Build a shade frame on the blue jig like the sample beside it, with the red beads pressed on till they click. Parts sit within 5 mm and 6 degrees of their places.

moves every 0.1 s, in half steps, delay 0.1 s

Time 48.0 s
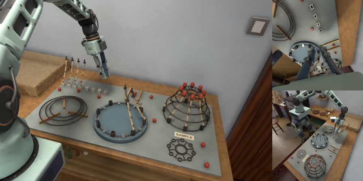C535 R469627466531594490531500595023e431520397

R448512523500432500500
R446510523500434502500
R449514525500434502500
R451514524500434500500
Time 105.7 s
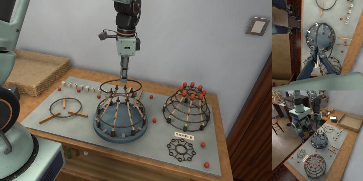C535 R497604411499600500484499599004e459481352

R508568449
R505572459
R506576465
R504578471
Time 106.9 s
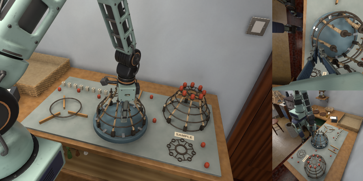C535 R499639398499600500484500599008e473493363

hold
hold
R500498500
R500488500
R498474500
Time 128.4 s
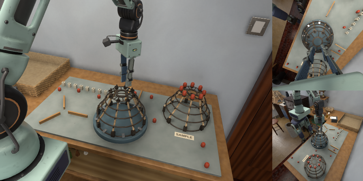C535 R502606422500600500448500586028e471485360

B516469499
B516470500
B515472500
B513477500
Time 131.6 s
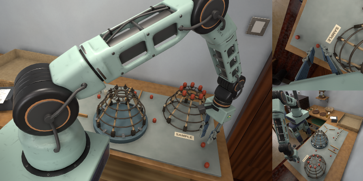C535 R588653389499600499448501585028e536522359

R498512502
R498506500
hold
hold
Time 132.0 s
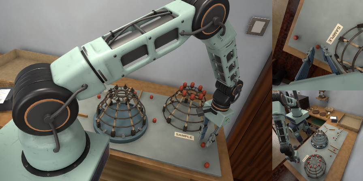C535 R588655389500600499448501585028e536522359

hold
R500508502
R502516502
R502524502
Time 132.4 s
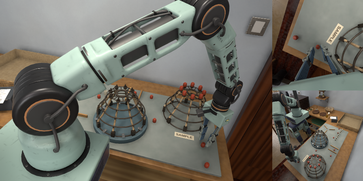C535 R589657389500600499448501585028e536524359

R500526502
R498522500
R500512500500500500471
hold
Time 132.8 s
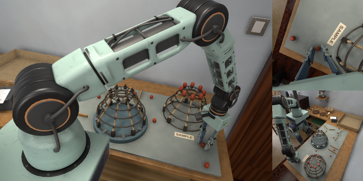C535 R589661390500600499448501585028e537527360

R500502500
hold
hold
hold
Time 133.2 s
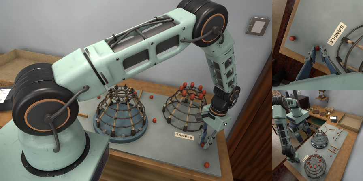C535 R589661390500600499448501585017e537527360

R500500500
R500488500
R498474500
R490456503
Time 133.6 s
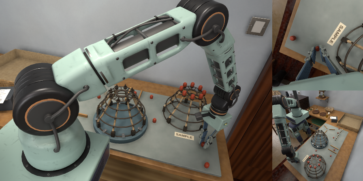C535 R589660390500600499448501585016e537526360

R479442507
R452432516
R423428528
R406430534
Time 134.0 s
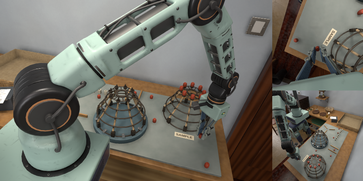C535 R578645393501600500448501586016e528511360

R399438533
R397440533
R396440535
R398442535
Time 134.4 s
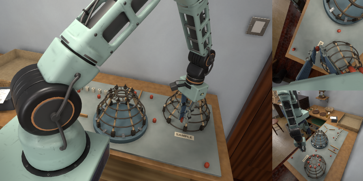C535 R559633400501600500448501586016e516499362

R398444535
R394442536
R398442535
R396442537
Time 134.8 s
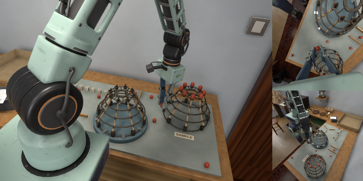C535 R536620407501600499448501586016e500487362

R396444535e441468479
R405450532
R415458529
R438480522
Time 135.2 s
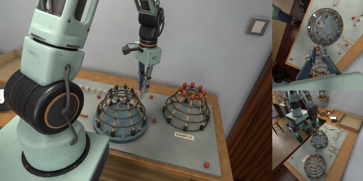C535 R514608415501600499448501586016e486480358

R464502515
R485518506
R496526501
R500522500
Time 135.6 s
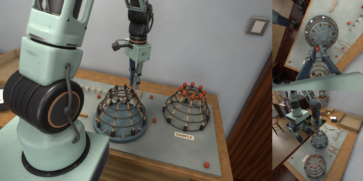C535 R507610417500600499448501586016e483479359

R500512500
R500506500
hold
hold
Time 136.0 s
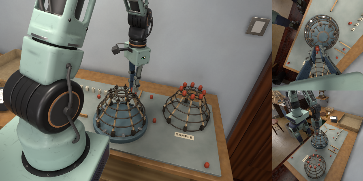C535 R507612417500600499448501586016e483480360

hold
R504504501
R506510503
R504514501
R502514500
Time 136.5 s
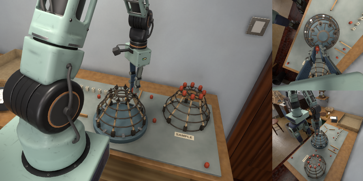C535 R508613418500600499448501586016e484481361

R498516500
R498518500
R498520500
R498520498
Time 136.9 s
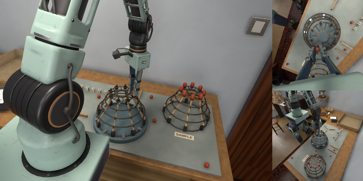C535 R507617418500600499448501586016e485482364

R500520498
R504524498
R504524498
hold
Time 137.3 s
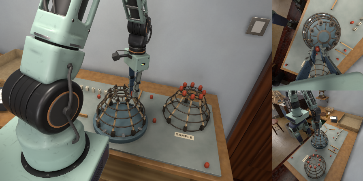C535 R507618418500600500448500585017e485483365

hold
R502506498
R502496498498500500512
R502494498
